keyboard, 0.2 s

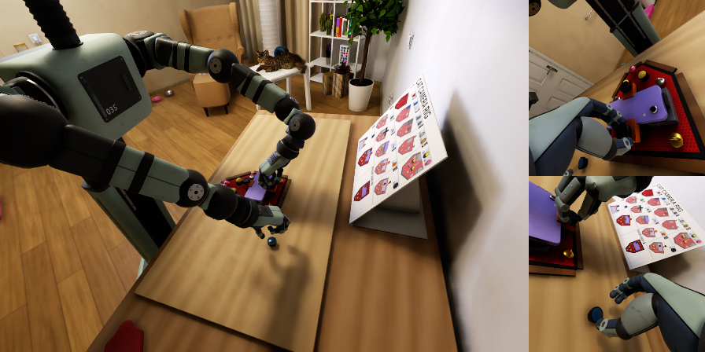R -43 525 375, 0 100 1, 93 0 36, 35, tips 13 16 105, 20 63 105, 5 63 105, -8 34 55. L -35 521 551, 1 100 0, 96 -1 30, 19, tips 12 -24 104, 20 -55 105, 5 -56 105, -8 -36 48. Base. Camera 590, -8 66 75, 99 11 0

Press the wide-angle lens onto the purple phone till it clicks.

R> x1 L> d1 w1 q15 thumb 1 5 1 index 1 -4 1 middle 0 -3 1 ring 0 1 0
